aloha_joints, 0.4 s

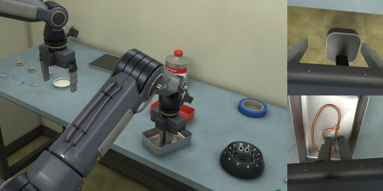R joints -5 61 -7 61 -16 60 23, 624 -186 869, 0 0 -100, -21 -98 0, 15. L joints -15 28 0 88 -21 70 23, 486 148 1049, 0 0 -100, 0 -100 0, 110. Torso joints 535. Camera -179 -572 1576, 74 44 -51, 54 -84 5
[-0.268, 0.492, -0.004, 1.544, -0.358, 1.221, 0.407, 1.00, -0.088, 1.062, -0.118, 1.062, -0.286, 1.042, 0.393, 0.14, 0.535]

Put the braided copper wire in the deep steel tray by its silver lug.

[-0.268, 0.491, -0.004, 1.545, -0.358, 1.222, 0.408, 1.00, -0.118, 0.980, -0.117, 1.057, -0.279, 1.136, 0.389, 0.50, 0.535]
